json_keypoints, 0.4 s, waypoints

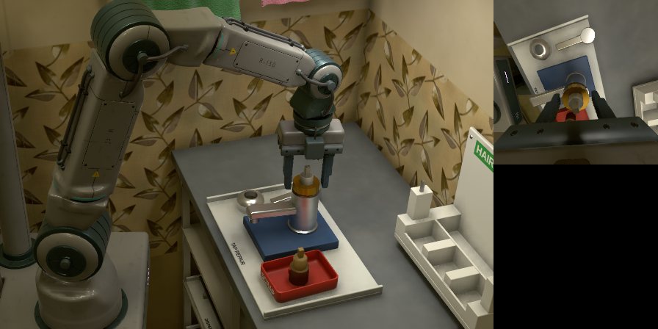R 470 144 974, -1 0 -100, 100 7 -1, 58. Camera 268 -1086 1853, 6 82 -56, 100 -5 3
{"arm": {"points": [470.9, 143.0, 1094.0, 431.0, 140.9, 974.3, 509.1, 146.3, 973.8]}}

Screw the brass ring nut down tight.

{"arm": {"points": [471.6, 142.7, 1093.8, 450.8, 109.6, 973.8, 490.2, 177.2, 973.8]}}
